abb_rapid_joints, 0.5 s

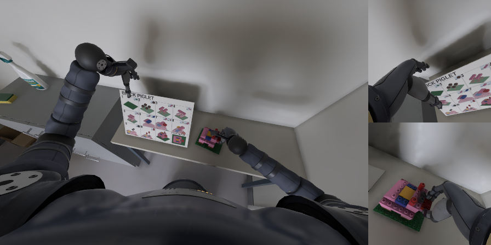R joints 8 41 -48 117 -1 -72 82, 429 -184 846, 5 15 -99, 94 -34 0, 28, tips 16 25 124, 24 68 126, 6 68 125, -10 41 58, -21 41 52. L joints 35 42 -17 117 40 -98 31, 535 282 1110, 0 0 -100, -100 0 0, 96, tips 15 12 123, 21 -106 124, 4 -106 125, -13 -107 122, -28 -104 102. Torso joints 811. Base. Camera 118 6 1507, 52 5 -85, 9 -100 0
T_ROB_R: MoveAbsJ [8.1,41.4,-48.1,116.8,-1.5,-71.8,81.7], vmax, fine, tool0;
T_ROB_R: g_MoveTo 27.6;
T_ROB_R: Set_thumb [15.8,25.2,124.3];
T_ROB_R: Set_index [23.9,67.9,125.7];
T_ROB_R: Set_middle [6.1,67.8,125.1];
T_ROB_R: Set_ring [-9.6,40.5,57.5];
T_ROB_R: Set_little [-21.4,40.5,52.1];
T_ROB_L: MoveAbsJ [35.3,42.4,-17.3,117.2,39.9,-97.7,30.6], vmax, fine, tool0;
T_ROB_L: g_MoveTo 96.0;
T_ROB_L: Set_thumb [15.1,12.0,123.1];
T_ROB_L: Set_index [21.1,-105.7,124.2];
T_ROB_L: Set_middle [4.0,-106.2,125.3];
T_ROB_L: Set_ring [-12.5,-106.9,121.5];
T_ROB_L: Set_little [-28.1,-104.4,102.2];
Set_torso [811.0];
Set_base [0.0,0.0,0.0];

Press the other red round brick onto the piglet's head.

T_ROB_R: MoveAbsJ [8.1,41.4,-48.1,116.8,-1.4,-71.8,81.6], vmax, fine, tool0;
T_ROB_R: g_MoveTo 46.9;
T_ROB_R: Set_thumb [15.8,15.9,124.5];
T_ROB_R: Set_index [23.9,78.2,125.8];
T_ROB_R: Set_middle [6.2,77.9,125.3];
T_ROB_R: Set_ring [-9.5,40.5,63.5];
T_ROB_R: Set_little [-21.7,39.6,56.0];
